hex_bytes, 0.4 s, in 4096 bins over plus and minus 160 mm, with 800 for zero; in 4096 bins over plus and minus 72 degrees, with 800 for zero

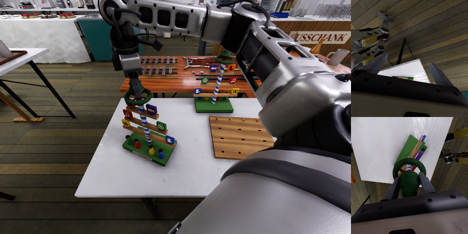R -130 244 375, 0 100 0, 36 0 -93, 49. L -441 338 -92, 15 97 21, -80 0 60, 110. Base. Head -38 45. Camera 592, 0 71 71, 100 0 0

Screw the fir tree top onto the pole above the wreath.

8008008008008008006F1800800800800800800000800800800800800
